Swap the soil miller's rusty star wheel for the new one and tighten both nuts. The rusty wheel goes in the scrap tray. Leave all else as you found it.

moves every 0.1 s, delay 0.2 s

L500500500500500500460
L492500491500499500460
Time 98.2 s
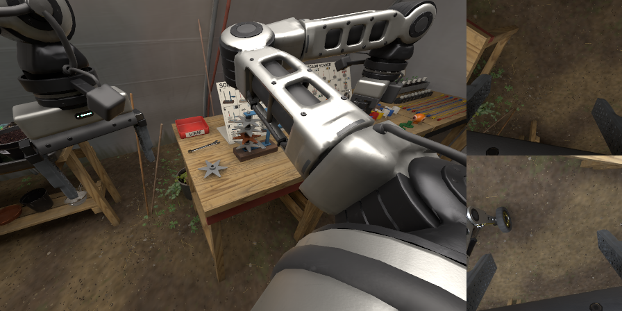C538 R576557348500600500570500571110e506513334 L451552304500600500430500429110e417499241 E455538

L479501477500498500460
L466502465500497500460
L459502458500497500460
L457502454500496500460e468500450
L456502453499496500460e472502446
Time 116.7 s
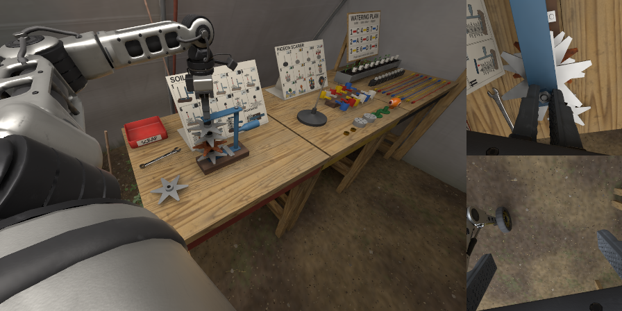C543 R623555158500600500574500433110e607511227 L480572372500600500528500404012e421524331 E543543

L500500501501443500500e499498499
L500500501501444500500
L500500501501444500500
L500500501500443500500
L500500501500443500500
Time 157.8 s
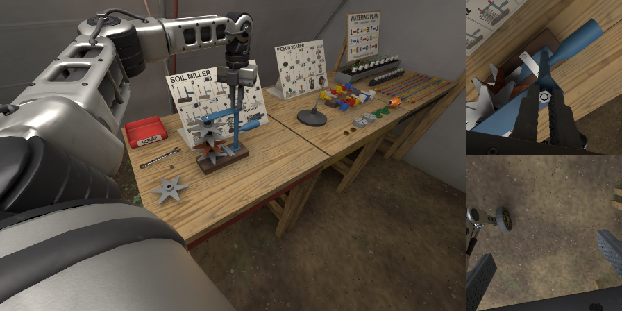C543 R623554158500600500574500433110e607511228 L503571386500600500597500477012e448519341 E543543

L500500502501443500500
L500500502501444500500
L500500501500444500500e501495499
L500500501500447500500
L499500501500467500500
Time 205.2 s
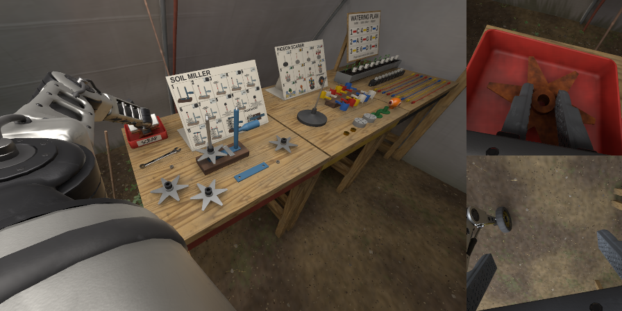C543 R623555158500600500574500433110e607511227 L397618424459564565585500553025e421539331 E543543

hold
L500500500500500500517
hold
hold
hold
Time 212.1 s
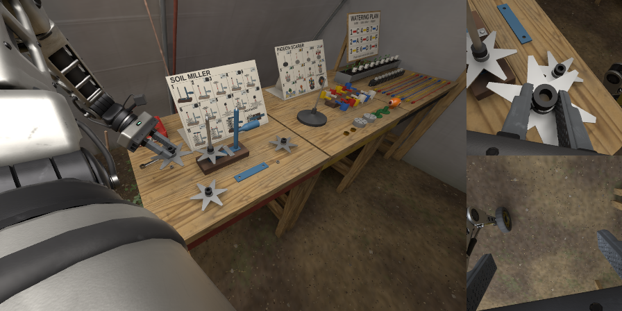C543 R623555158500600500574500433110e607511227 L457585349575565488485500401025e427490320 E542543

L524451525e514480487
L531463529500498500500
L537478531500497500500e514498506
L534492528e508505509
L525501521501498499500
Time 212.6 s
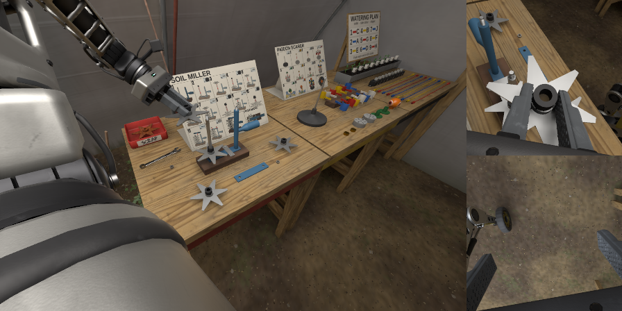C543 R623555158500600500574500433110e607511228 L472560364576565490488500401025e438478315 E543543

L514509513
L506513505500499500500
L501510501
hold
hold
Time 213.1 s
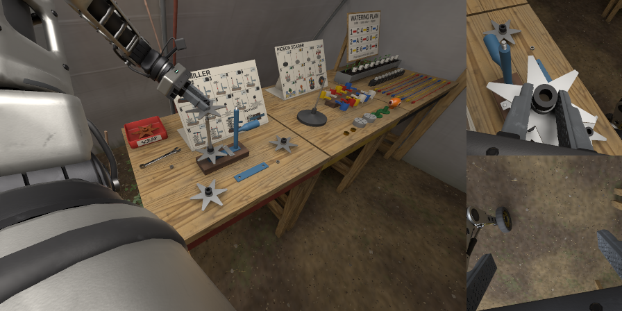C543 R623555158500600500574500433110e607511227 L482563372576564492490500400025e441481320 E542543

hold
L499504501
L499509501
L499510500
L499508500
L500506500
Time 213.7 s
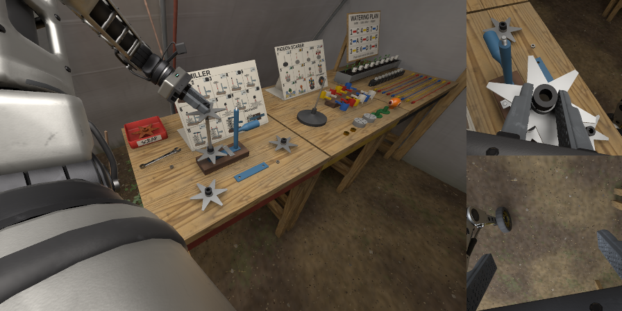C543 R623555158500600500574500433110e607511227 L482565372576564492490500400025e440483321 E542543

L500506500
hold
hold
hold
L500508500
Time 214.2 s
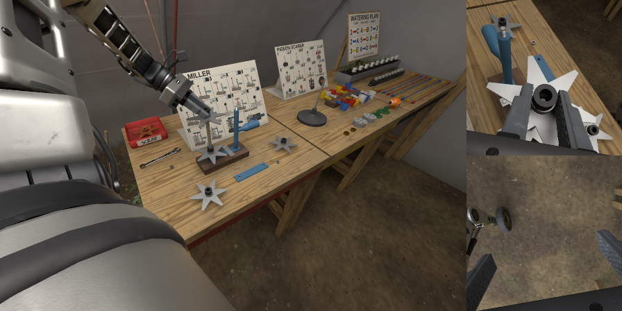C543 R623555158500600500574500433110e607511227 L481569372576564492490500400025e440485323 E542543

L500517500
L499522500
L499523500
L500528500
L500531500
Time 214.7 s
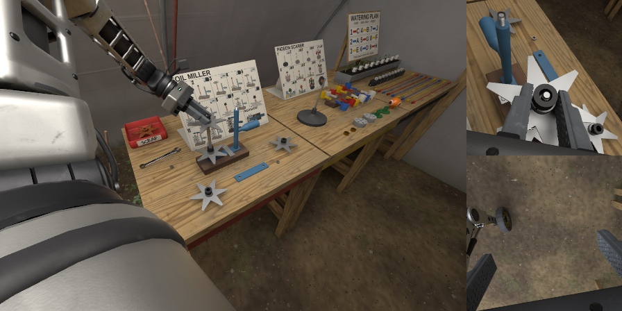C543 R623555158500600500574500433110e607511227 L481575372576564492490500401025e439488325 E543543

L500532501
L499531501
L499525500
L500517500501499500500
L500508500
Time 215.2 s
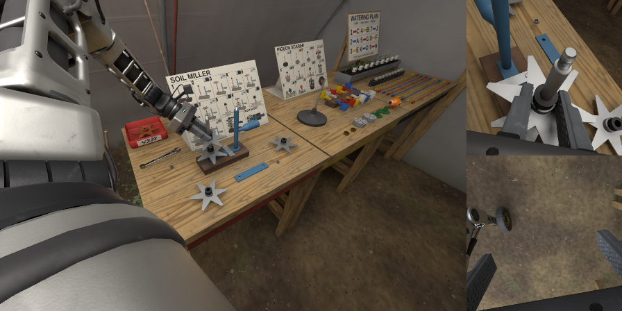C543 R623555158500600500574500433110e607511227 L481594372576564492490500401025e436502333 E543543

L499502500
hold
hold
L500500500500500500517
hold
hold
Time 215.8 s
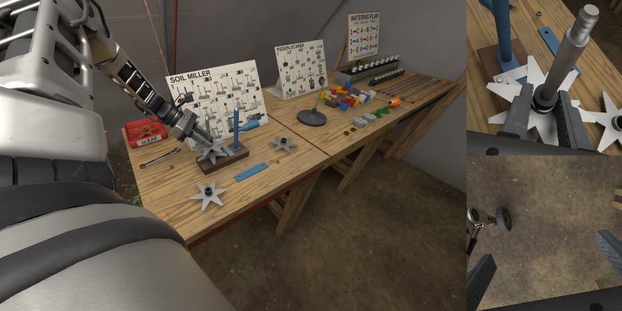C543 R623555158500600500574500433110e607511227 L481597372576564493491501400025e435504333 E542543

hold
L500500500e496502499
Le488505497
Le482507495
Le481508494
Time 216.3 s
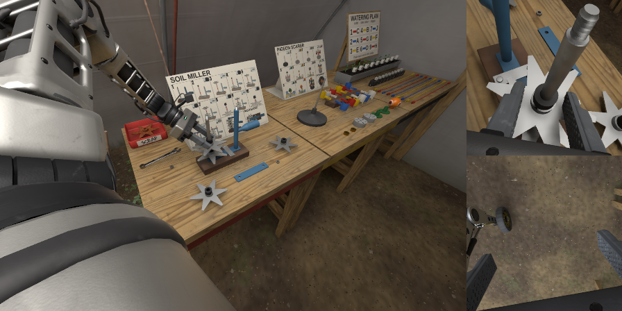C543 R623555158500600500574500433110e607511227 L481597372576564493491501400042e435504333 E542543

L497497500e486503494
L487486501
L479477499500498500500
L482476490500493500500
L491480480499486500500
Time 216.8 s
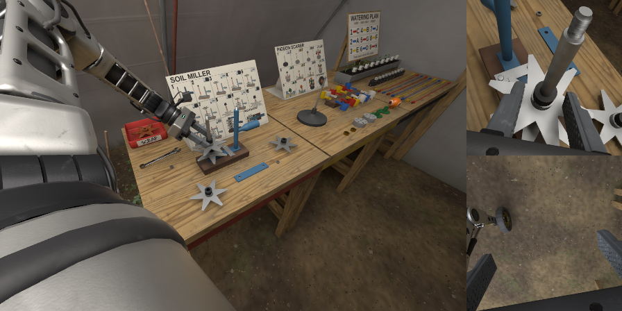C543 R623555158500600500574500433110e607511227 L477593372576564494491501400042e426502328 E542543

L500483470500478500500
L508486466500473500500
L521491474500475500500
L531497486500480500500
L530501496499486500500
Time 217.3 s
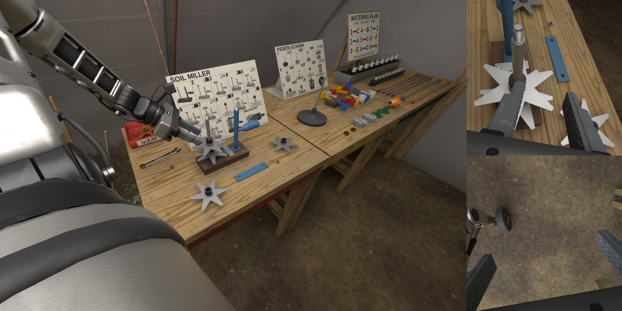C543 R623555158500600500574500433110e607511228 L475584360574564519524501403042e420488313 E542543

L526503502499492500500
L524503504500494500500
L525503504500494500500e479556505
L533503506500492500500
L545504510500488500500
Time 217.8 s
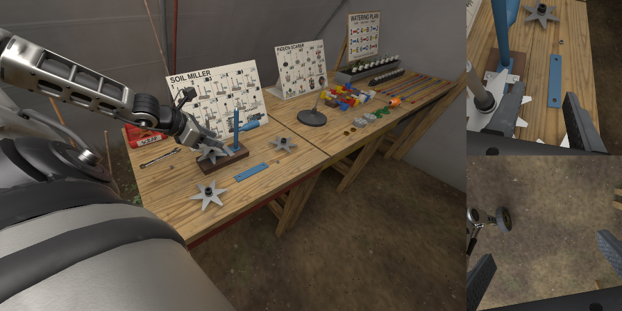C543 R623555158500600500574500433110e607511227 L492584358567564537548500412042e402512309 E542543

L556504513500486500500
L559504514501484500500
L559506515501484500500
L557508518500485500500
L553513524500487500500
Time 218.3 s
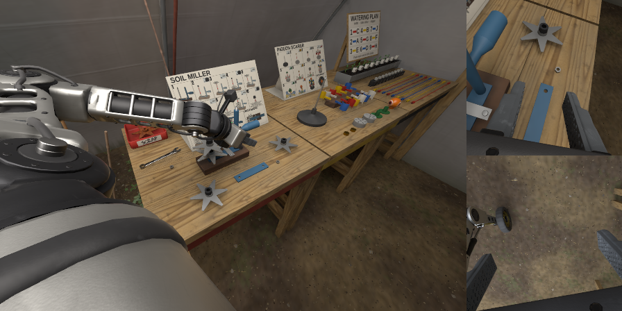C543 R623555158500600500574500433110e607511227 L516586363558564550565500424042e414537326 E542543

L547518533500490500500
L539523540500493500500
L531526546500495500500
L524528549e537509502
L520527548e535505501
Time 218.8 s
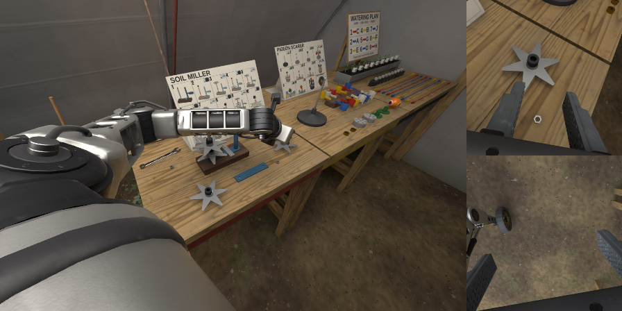C543 R623555158500600500574500433110e607511227 L545594378546564561580500440042e448558337 E542543

L515525540500499500500e532506498
L508525526e523507496
L502522514e512506496
hold
L498504502
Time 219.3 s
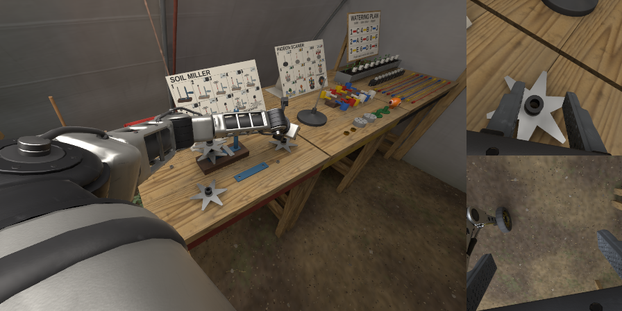C543 R623554158500600500574500433110e607511227 L556607400544565562582500442042e467561336 E542543

hold
hold
L499501500
hold
L499501500
hold
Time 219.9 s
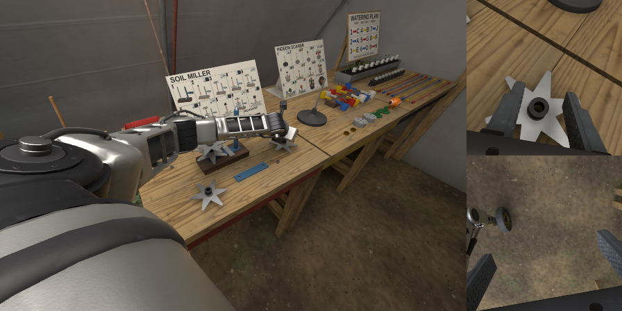C543 R623555158500600500574500433110e607511227 L556611401544564563582500442042e468562336 E542543

L499501500
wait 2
L500507500
L500515501
L500518500
L500515500
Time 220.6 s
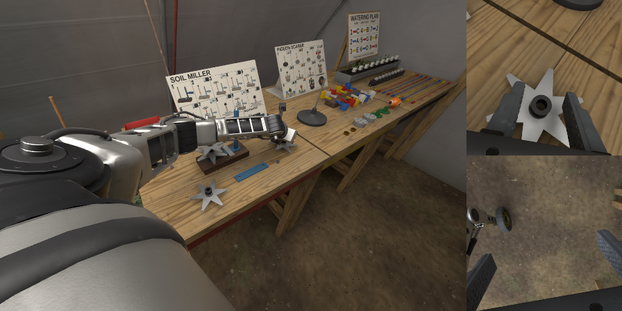C543 R623555158500600500574500433110e607511227 L556614401544565562582500443042e469564335 E543543

L500509500
L500503500500500500460
L500500500501500500460
L500499500501500500470
hold
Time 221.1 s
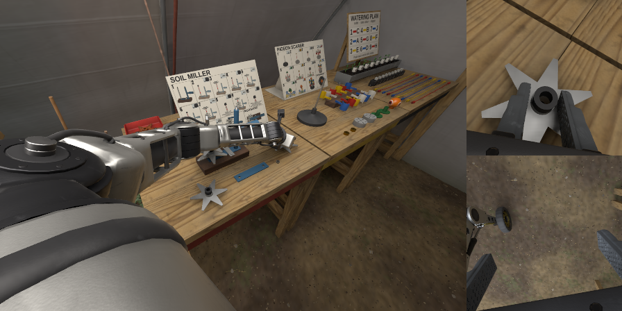C543 R623555158500600500574500433110e607511227 L556619401544564563582500442023e470565334 E542543

L500497500
L500483499
L499467496
L494458487
L489455477
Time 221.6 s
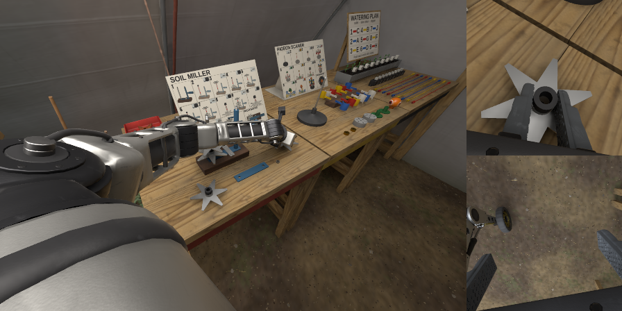C543 R623555158500600500574500433110e607511227 L555614401544564563582500442024e469564335 E542543

L486454469
L484454465e472482505
L483454464499501500500e473481504
L481456464499502500500e476481503
L475458467500505500500
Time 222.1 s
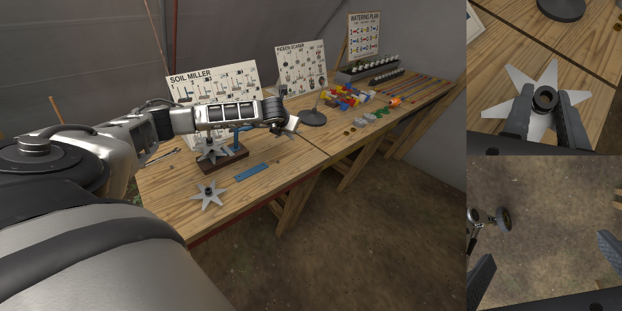C543 R623555158500600500574500433110e607511227 L548589386544564563582500442024e455557338 E542543

L468459472500509500500
L459465478500515500500
L454471484500520500500
L453479491499523500500
L455486497499523500500
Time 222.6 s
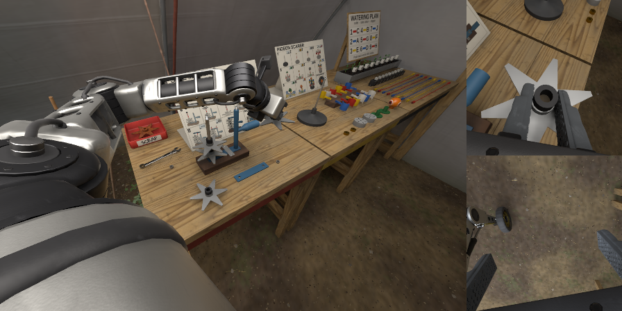C543 R623555158500600500574500433110e607511227 L531567370555564554569500428024e433544336 E542543

L457490501500522500500
L459492504501521500500
L461494506501520500500
L459495506500520500500
L455495506500522499500
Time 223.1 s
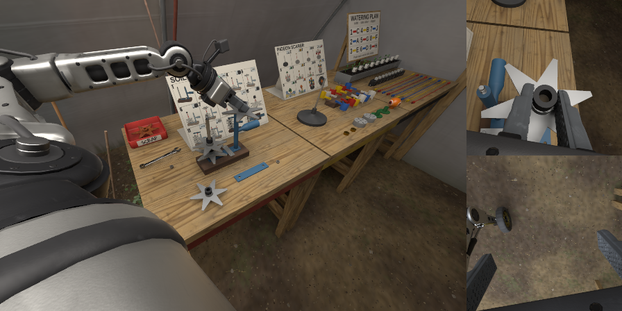C543 R623555158500600500574500433110e607511227 L505561369572565523530500405024e405526317 E542543

L455495505500523499500
L462497504500520499500
L471502503500515500500
L483509502500508500500
L493514501500503500500
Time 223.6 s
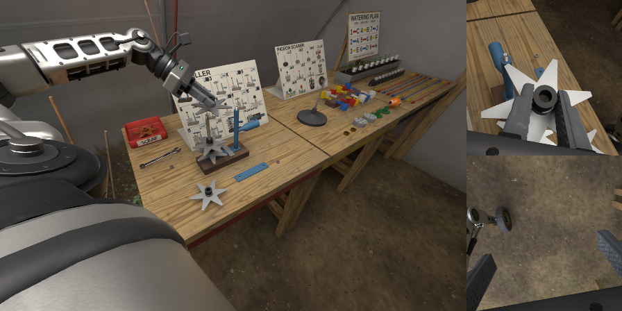C543 R623555158500600500574500433110e607511227 L485559371577564497496500400024e402525313 E543543

L498509500
hold
L500500500
hold
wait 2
L501499500
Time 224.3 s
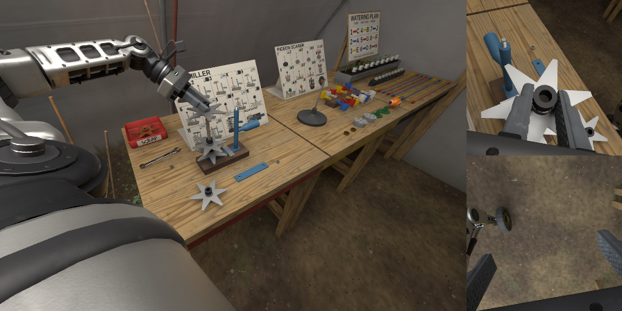C543 R623555158500600500574500433110e607511227 L481564372576564493491500400024e402525314 E542543

hold
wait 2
L500503500
L499508500
L499509500
L499507500
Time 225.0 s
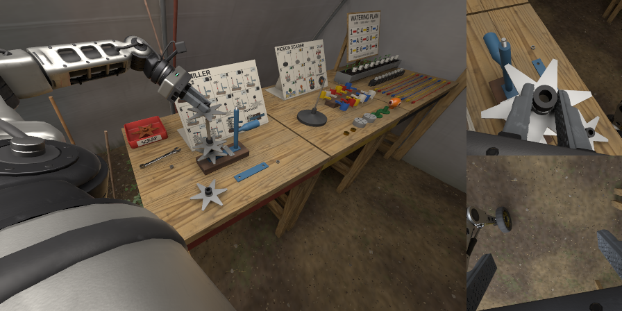C543 R623555158500600500574500433110e607511227 L482565372576564493491500400024e403525314 E542543

L500506500
L500506500
hold
hold
hold
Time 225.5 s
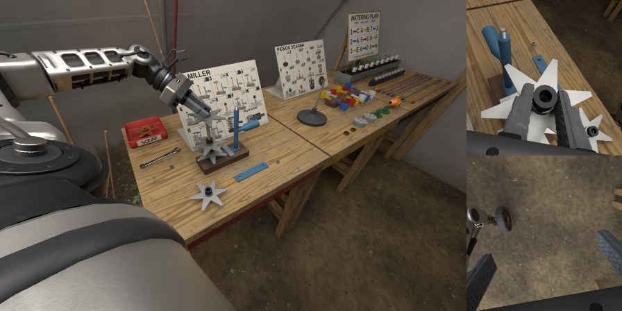C543 R623555158500600500574500433110e607511227 L481569372576564493491500400024e403525314 E542543

L500507500
L500515500
L500520500
L500521500
L500525499
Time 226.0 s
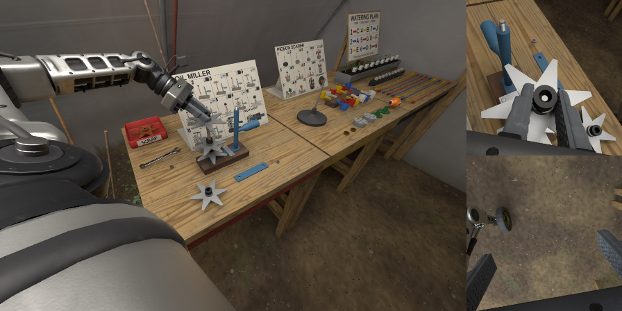C543 R623555158500600500574500433110e607511227 L482573372576564493491500400024e403526314 E542543

L500527500
L500523500
L500515500
L500507499
hold
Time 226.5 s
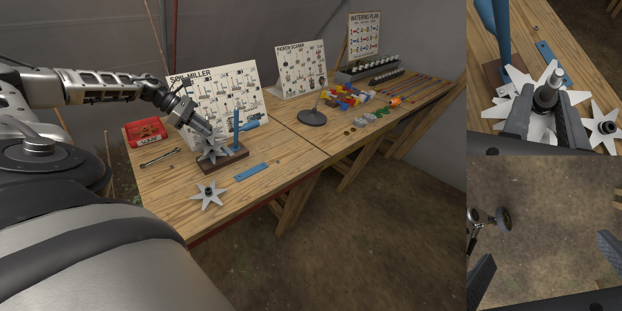C543 R623555158500600500574500433110e607511227 L482586372577564493491500400024e405528317 E542543

hold
L500500500
L500500500500501501518
hold
L500500500500500500500
hold
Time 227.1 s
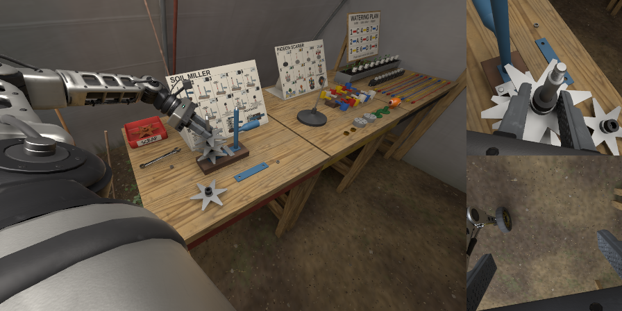C543 R623555158500600500574500433110e607511227 L482587372576565493490500400041e405528317 E543543

L498499500
L490490501
L481481501
L479481494e489493486
L483487485
